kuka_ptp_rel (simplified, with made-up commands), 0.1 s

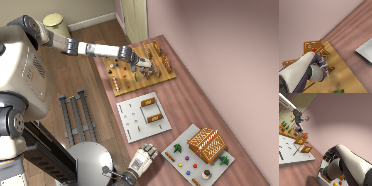R joints -3 51 -26 95 -27 25 67, 490 -228 111, 46 49 -74, 52 53 67, 30, tips 15 24 124, 21 69 126, 4 69 125, -12 70 122, -27 72 109. L joints 17 33 -28 88 17 -57 34, 576 290 42, 0 0 -100, -99 -11 0, 1, tips 15 -39 125, 22 -56 125, 4 -55 124, -10 -40 66, -22 -39 59. Torso joints 890. Base. Camera 463 -589 1070, 4 59 -81, 98 -16 -7

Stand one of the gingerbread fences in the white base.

R: GRIP(30.2)
L: PTP_REL {A1 0.18, A2 0.39, A3 0.27, A4 1.16, A5 0.43, A6 -1.17, A7 -0.01}
L: GRIP(0.1)
